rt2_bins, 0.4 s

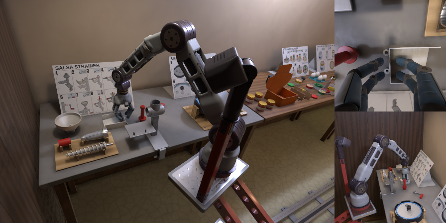R 816 164 50, 0 0 -100, 29 96 0, 26, tips 18 -21 146, 18 21 146, -18 21 146, -18 -21 146. Base. Camera 13 639 734, 57 -59 -57, -67 -74 10

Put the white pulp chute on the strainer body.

0 128 128 116 128 128 128 202 128 128 128 128 128 128 128 128 128 128 128 128 128 128 128
